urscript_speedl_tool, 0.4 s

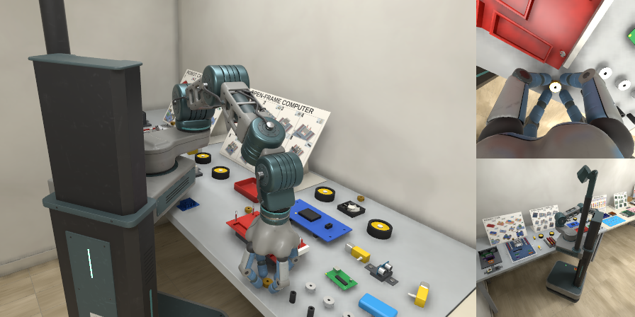R 93 536 611, 1 100 3, 37 2 -93, 29, tips 0 -24 157, 24 0 158, 0 24 157, -24 0 157. Base. Camera 558, 2 39 92, 100 -5 0

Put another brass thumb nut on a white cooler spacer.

speedl(in_tool([0.000, 0.001, 0.005, 0.00, 0.00, 0.00]), a=5)
rq_move(211)
set_thumb([0.000, 0.004, 0.000])
set_index([-0.007, 0.000, -0.001])
set_middle([0.000, -0.005, 0.000])
set_ring([0.005, 0.000, 0.000])
set_base([0.000, 0.000, 0.000])
